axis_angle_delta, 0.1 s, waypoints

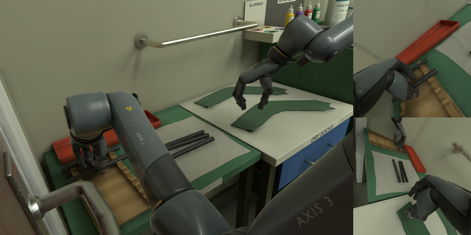R 454 -112 102, 0 -2 -100, 84 55 -1, 31, tips 17 23 123, 26 71 124, 6 71 125, -15 71 121. L 634 305 34, -1 0 -100, -99 13 1, 25, tips 17 -26 123, 25 -67 124, 6 -67 124, -14 -68 122. Camera 125 480 425, 66 -58 -48, -69 -72 -7

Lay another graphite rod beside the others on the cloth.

right position: 0.0 0.0 0.0; rotation: -0.29 -0.51 0.81 0.7; gripper: 3.2; thumb: 0.0 0.0 0.0; index: 0.0 -0.1 0.0; middle: 0.0 0.0 0.0; ring: 0.0 0.0 0.0
left position: 0.0 0.1 -0.2; rotation: 0.81 -0.57 0.10 0.1; gripper: 1.8; thumb: 0.0 -0.3 0.0; index: 0.0 0.4 0.0; middle: 0.0 0.4 0.0; ring: 0.1 0.6 -0.1
